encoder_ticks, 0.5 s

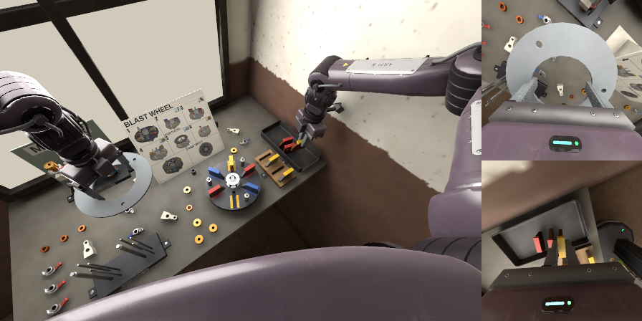R joints 102 45 -130 77 -61 15 -153, 547 -348 903, 0 0 -100, -99 -11 0, 13. L joints 120 54 -129 109 -71 11 15, 457 279 990, 0 0 -100, 81 -59 0, 96. Torso joints 778. Base. Camera 128 -15 1477, 55 -12 -83, -21 -98 0
3212,2555,572,2929,1352,2218,308,13,3411,2659,579,3292,1243,2176,2222,96,778,0,0,2048

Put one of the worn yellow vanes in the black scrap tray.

3131,2531,569,2884,1420,2198,310,0,3414,2660,581,3294,1240,2178,2223,110,778,0,0,2048
